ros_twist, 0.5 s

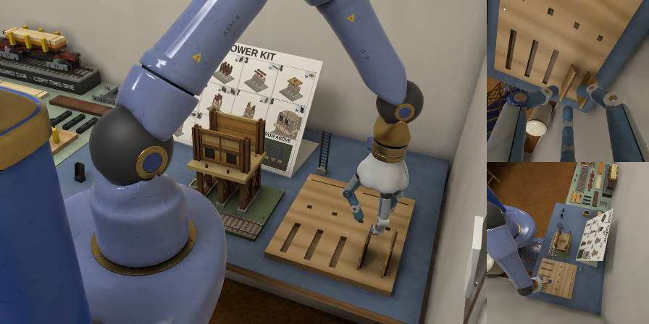R 368 -302 108, 0 2 -100, -10 -100 -2, 34, tips 0 -25 147, 21 12 147, -22 13 146. Base. Camera -407 -372 733, 76 33 -56, 41 -91 1

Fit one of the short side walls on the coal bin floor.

twist: {linear: {x: 0.000, y: 0.000, z: -0.003}, angular: {x: 0.00, y: 0.00, z: 0.17}}
gripper: {position: 0.034}
thumb: {thumb_x: 0.000, thumb_y: 0.000, thumb_z: 0.000}
index: {index_x: 0.000, index_y: 0.000, index_z: 0.000}
middle: {middle_x: 0.000, middle_y: 0.000, middle_z: 0.000}
cmd_vel: {linear: {x: 0.000, y: 0.000}, angular: {z: 0.000}}
